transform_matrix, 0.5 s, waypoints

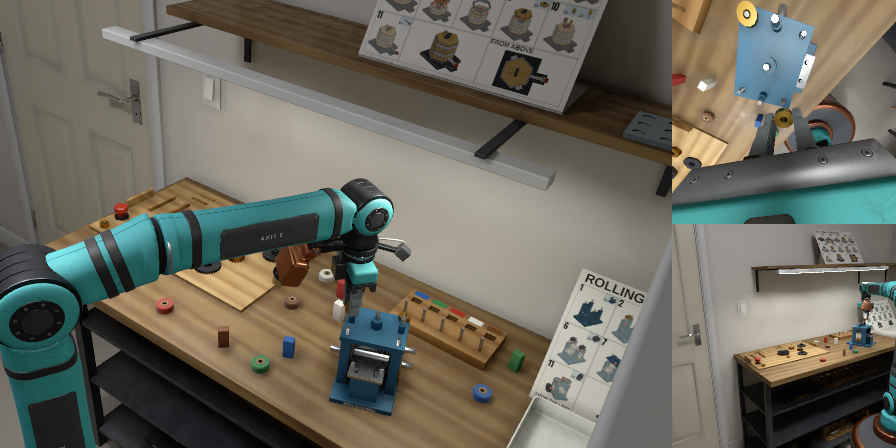R 560 -190 219, 0 0 -100, -57 -82 0, 24. Base. Camera -253 -735 1014, 68 50 -53, 64 -77 9
matrix: 0.821 -0.571 0.001 0.560 -0.571 -0.821 -0.003 -0.190 0.003 0.002 -1.000 0.219; gripper: 0.024
base: 0.000 0.000 0.000

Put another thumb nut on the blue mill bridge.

matrix: 0.821 -0.571 -0.001 0.561 -0.571 -0.821 -0.005 -0.191 0.002 0.004 -1.000 0.216; gripper: 0.000
